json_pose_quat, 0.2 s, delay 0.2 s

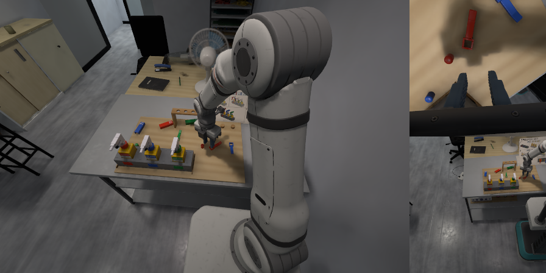R 440 186 890, -2 -8 -100, -55 -83 8, 31. Base. Camera -1 158 1489, 62 7 -78, 11 -99 0
{"arm": {"position": [0.440, 0.186, 0.890], "rotation": [0.042, 0.956, -0.290, 0.000], "gripper": 0.031}, "base": [0.000, 0.000, 0.000]}

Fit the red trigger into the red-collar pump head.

{"arm": {"position": [0.481, 0.172, 0.825], "rotation": [-0.004, 0.907, -0.420, 0.002]}}
